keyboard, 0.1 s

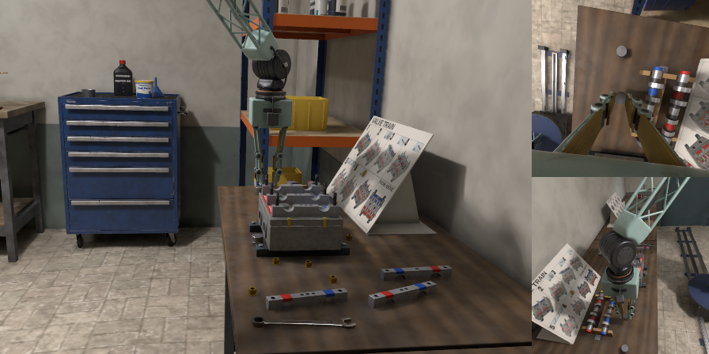R 19 344 1432, 1 100 1, 99 -1 13, 26. Base. Camera 427, 1 23 97, 100 -3 0

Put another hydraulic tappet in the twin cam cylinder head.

> d7 r12 s19 x9
